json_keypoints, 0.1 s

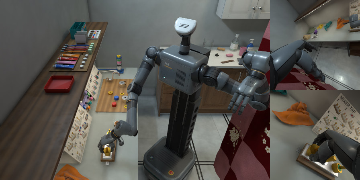R 671 -88 85, 1 0 -100, 69 -72 0, 38, tips 16 20 124, 26 75 124, 6 75 125, -14 43 56. L 266 442 545, 0 0 -100, -100 0 0, 96, tips 17 13 122, 29 -106 123, 6 -107 125, -18 -107 121. Base. Camera 1125 593 1158, -58 -56 -60, -69 72 0
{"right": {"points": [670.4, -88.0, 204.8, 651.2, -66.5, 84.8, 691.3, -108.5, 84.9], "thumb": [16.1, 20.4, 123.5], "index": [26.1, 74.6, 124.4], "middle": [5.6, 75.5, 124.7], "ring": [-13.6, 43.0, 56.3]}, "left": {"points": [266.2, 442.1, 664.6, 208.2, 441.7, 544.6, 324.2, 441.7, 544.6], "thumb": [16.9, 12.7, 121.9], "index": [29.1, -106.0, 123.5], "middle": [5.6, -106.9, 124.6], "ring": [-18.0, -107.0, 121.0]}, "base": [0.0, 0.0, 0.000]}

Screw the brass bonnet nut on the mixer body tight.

{"right": {"points": [670.5, -88.8, 205.7, 656.2, -72.0, 85.7, 686.5, -104.7, 85.7], "thumb": [17.1, 20.4, 123.5], "index": [26.1, 75.6, 124.4], "middle": [5.6, 76.5, 124.7], "ring": [-13.5, 42.9, 55.8]}, "left": {"points": [265.8, 441.5, 664.9, 207.8, 441.1, 544.9, 323.8, 441.1, 544.9]}}
